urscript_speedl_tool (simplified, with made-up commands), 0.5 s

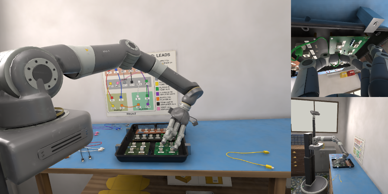R 85 381 773, -54 82 -19, 1 -23 -97, 1, tips 0 -14 158, 30 94 176, 0 11 161, -30 94 176. Base. Camera 437, -2 19 98, 100 8 0

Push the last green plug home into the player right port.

speedl(in_tool([0.020, -0.002, 0.010, 0.11, 0.13, 0.03]), a=5)
rq_move(255)
set_thumb([0.000, 0.000, 0.000])
set_index([0.000, 0.000, 0.000])
set_middle([0.000, 0.000, 0.000])
set_ring([0.000, 0.000, 0.000])
set_base([0.000, 0.000, 0.000])
